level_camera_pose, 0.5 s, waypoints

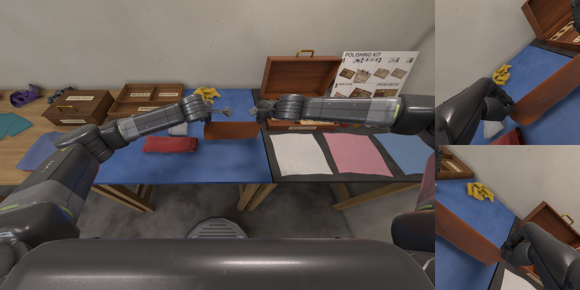R 187 464 461, -1 99 14, -9 -14 99, 0, tips 15 39 125, 22 52 126, 5 51 126, -13 47 121, -28 49 109. L -43 465 460, 1 99 14, -8 14 -99, 0, tips 15 -39 125, 23 -51 126, 3 -51 125, -13 -47 122, -28 -49 109. Base. Head 0 54. Camera 624, 0 82 58, 100 0 0
R547616365499599514491486599000t500500500i500500500m500500500r500500500l500500500 L489616365501599514492514401000t500500500i500500500m500500500r500500500l500500500 B500500500 E500500

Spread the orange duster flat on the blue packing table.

R547622362499599516491484598000t502523491i498486495m500494497l501500500 L489622361501599515492515402000t502476490i497513495m500504498
